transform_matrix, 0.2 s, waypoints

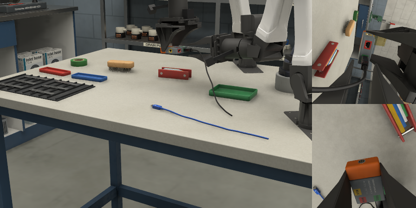R 364 -81 117, -3 9 -100, -75 -66 -4, 44. L 299 -31 117, 73 -67 -11, 6 -10 99, 30. Camera 470 1230 365, -5 -95 -31, -100 5 -1
right matrix: 0.656 -0.754 -0.031 0.364 -0.749 -0.656 0.090 -0.081 -0.088 -0.035 -0.995 0.117; gripper: 0.044
left matrix: 0.679 0.059 0.732 0.299 0.734 -0.096 -0.673 -0.031 0.030 0.994 -0.108 0.117; gripper: 0.030

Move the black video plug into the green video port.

right matrix: 0.656 -0.754 -0.030 0.364 -0.749 -0.656 0.091 -0.081 -0.088 -0.037 -0.995 0.117; gripper: 0.039
left matrix: 0.691 0.066 0.719 0.278 0.722 -0.113 -0.683 -0.031 0.037 0.991 -0.126 0.112
